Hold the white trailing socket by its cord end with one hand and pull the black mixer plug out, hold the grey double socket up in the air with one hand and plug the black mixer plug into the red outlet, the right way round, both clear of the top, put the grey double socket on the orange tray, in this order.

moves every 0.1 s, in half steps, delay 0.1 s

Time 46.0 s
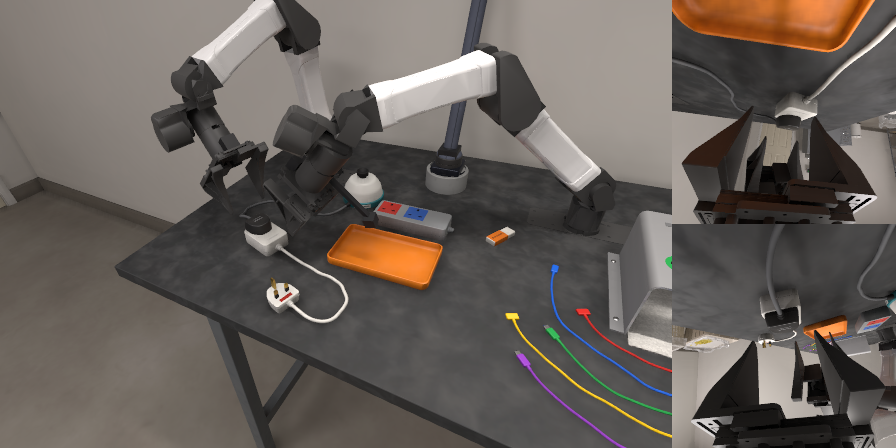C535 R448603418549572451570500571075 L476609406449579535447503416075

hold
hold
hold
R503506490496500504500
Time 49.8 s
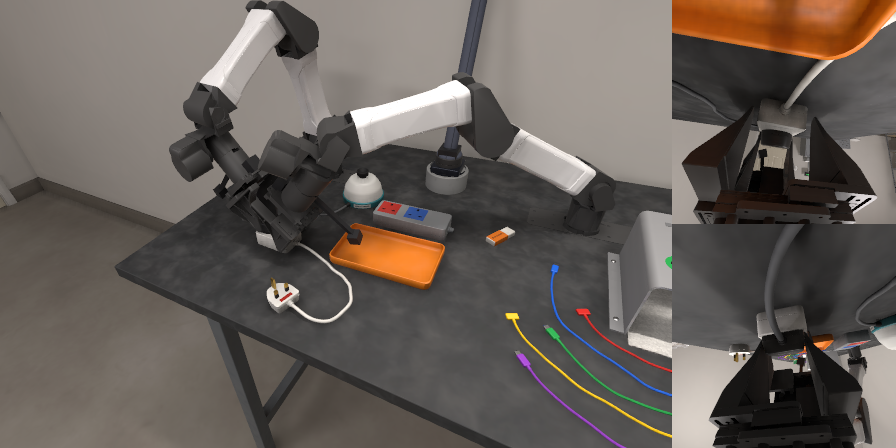C535 R458612414559573464550503587049 L470620406451580535449505414060

L495514507498500500460
L495514507500500500490
L499524508500500496490
L499522508500500498490
R505506506504496498500 L497520506
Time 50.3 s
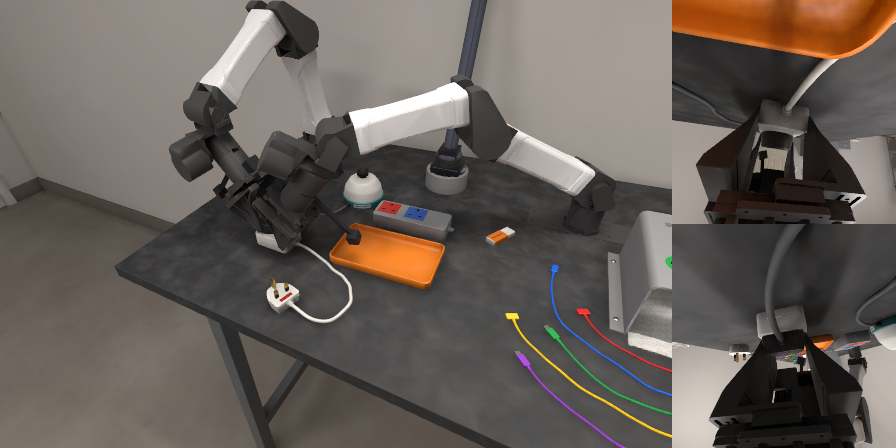C535 R458613414558573464550503587049 L469619406450580534449505414059

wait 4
R506484495496500496500 L559586490495496464500
R507462489489504493500 L622646476490492433500
R514444483489506485500 L680690471487490407500
R520428478486506481500 L730728464483488383500
R515418470467504491500 L764746467485486367500
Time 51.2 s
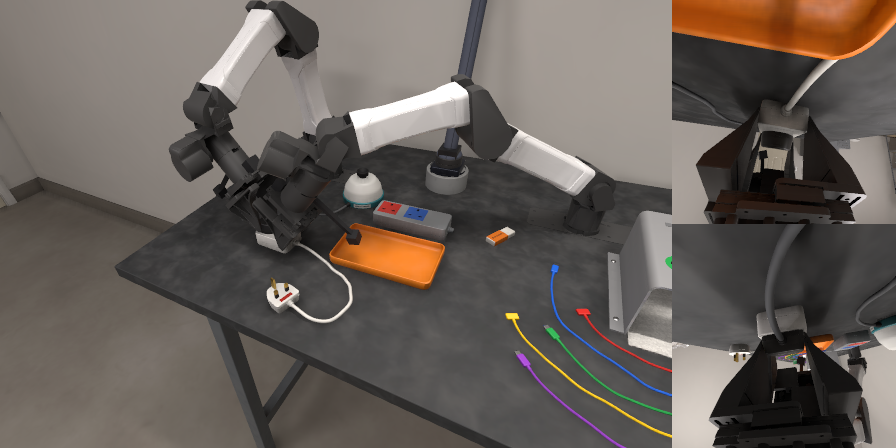C535 R458612414559572464550502586049 L471619405451581533450504414059

R512412463452502501500 L786758466486486355500
R517414472473506487500 L780756461482488359500
R522418478497508472500 L769748452479488365500
R515418470478506484500 L775748459483486363500
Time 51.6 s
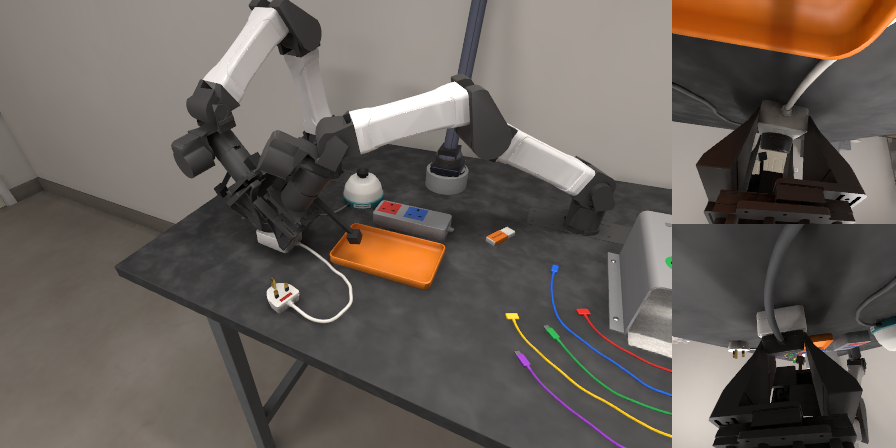C535 R458611414559572463550504586049 L472621405453582532449504414059

R511418465452504501500 L780748467486484359500
R515424472469506491500 L773748460483486363500
R520426478497510472500 L765746452479488365500
R513424471478506484500 L771748458483484363500
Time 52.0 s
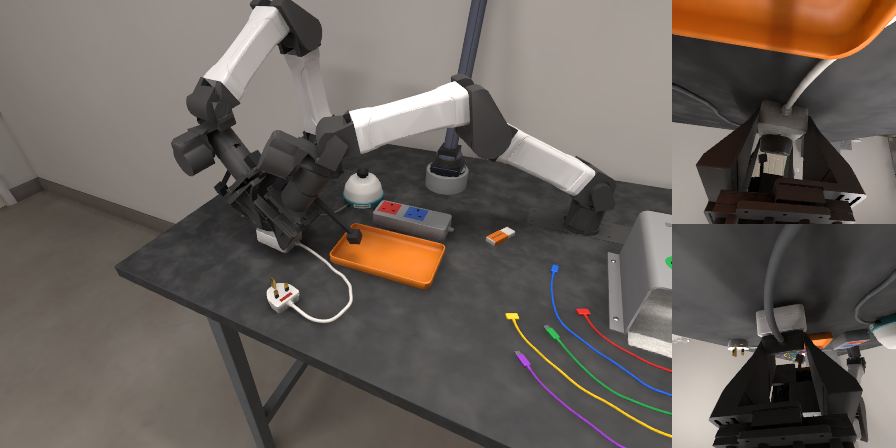C535 R459610414559572463550504586049 L472621405453582532449504414059

R509422463452502503500 L778746465486482359500
R515424472469506491500 L771746460483486363500
R520426478497510472500 L763746453479488367500
R513424471478506484500 L771748460485484363500
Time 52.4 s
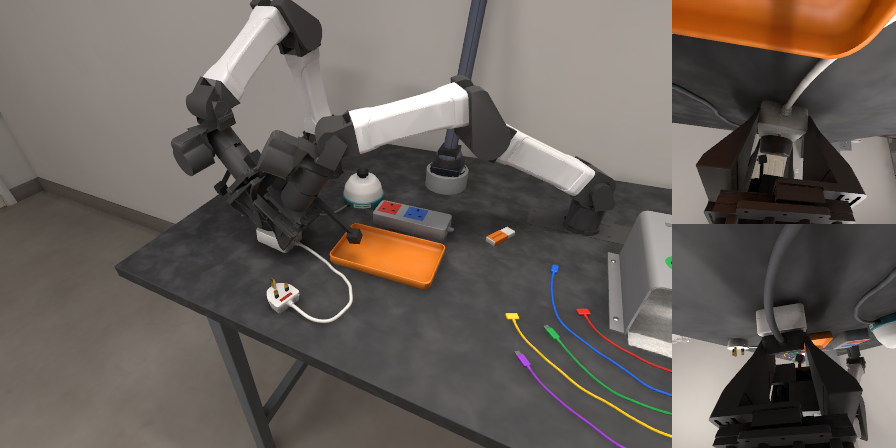C535 R459610414560571464551501586049 L472621405453583531449504414059

R509420463452502503500 L778746467489482360500
R513424473469506491500 L770744462483486365500
R520426478497510472500 L763748455479488367500
R513424471478506484500 L769748460485484363500
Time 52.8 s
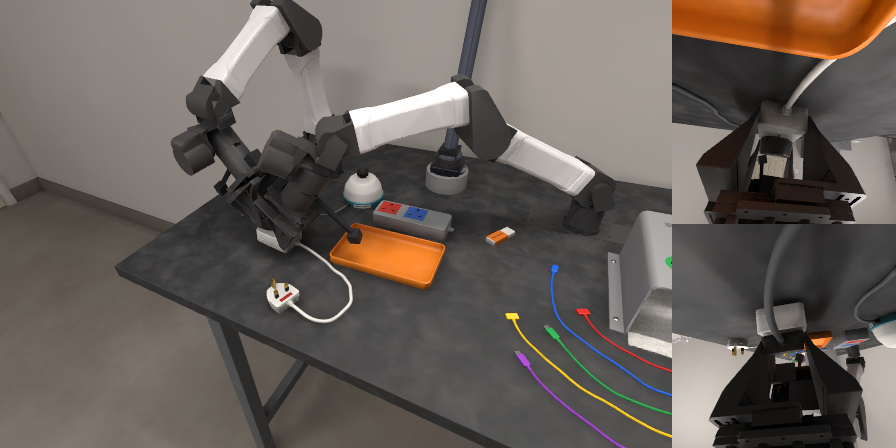C535 R459610414560571464551501586049 L472621405453583531449504414059

R509422463452502503500 L778748467488482358500
R515426472469506491500 L769744460483486365500
R518428478497510472500 L760744451479488369500
R513424471478506484500 L769748458485486363500
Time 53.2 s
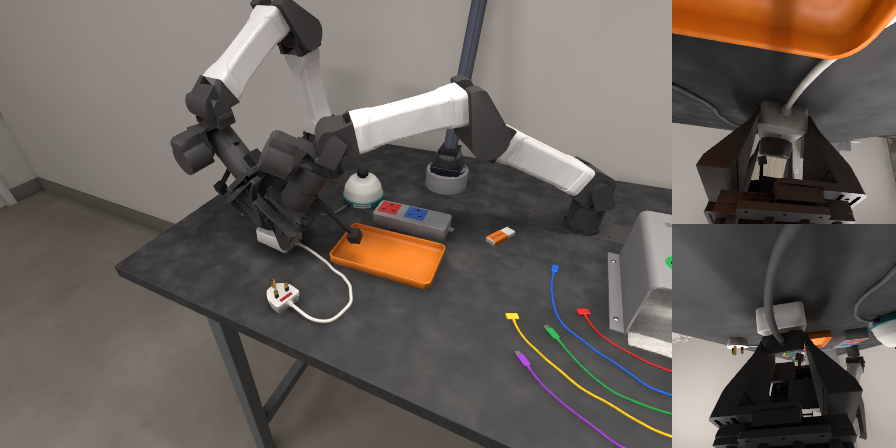C535 R459609414560571464550501586049 L472621405453583531449504414059

R509422465452502503500 L776746465489484360500
R513426473469506493500 L767742458483486365500
R518430478498510474500 L760746451479488369500
R513426471480506484500 L767744458483484365500
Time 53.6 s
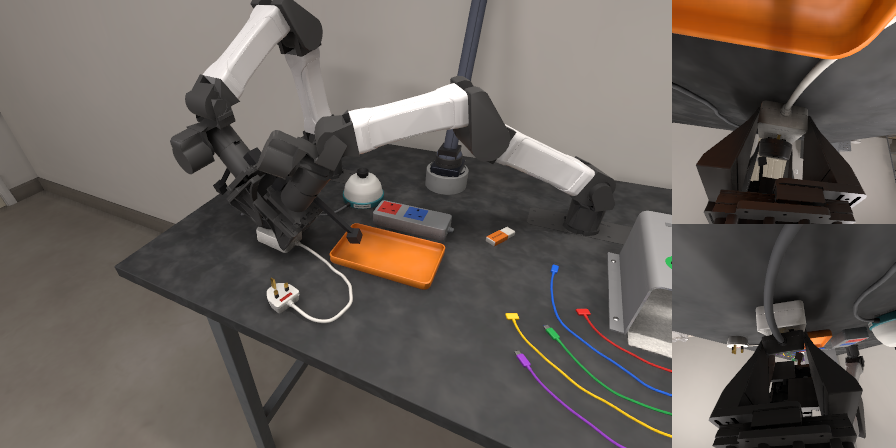C535 R459609414560571464551501586049 L472621405454583531449504414059

R507428467452502505500 L764738469489484364500
R502446482471500509500 L710706474491486390500
R498464498504500500500 L643660478493490422500
R496468498512502497500 L577600487498492456500
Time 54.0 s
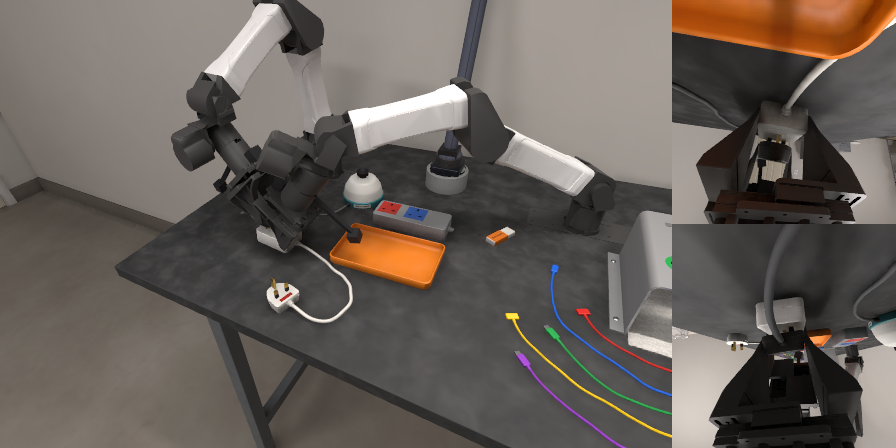C535 R459608414558573463549505587049 L471620406453582533449505414059

R498468496 L525542494501496486500
R502474496498502496500 L522532494501498488500
L533538491500496482500
L535538489498496480500
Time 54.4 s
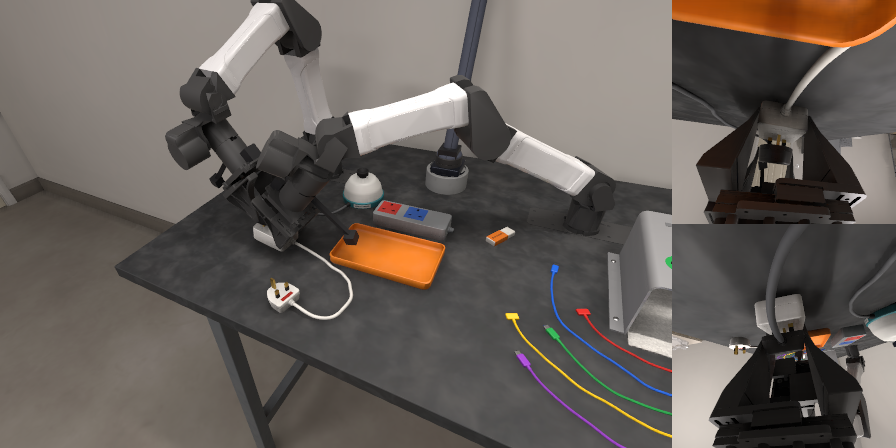C535 R457607415557575466549502587049 L468619406449578535448504415059

hold
L535538491
R507476493 L535540491
R507470493 L537550490498496478500
R505464493494502497500 L537556492498498476500
R506462495496502498500 L527542493498498484500
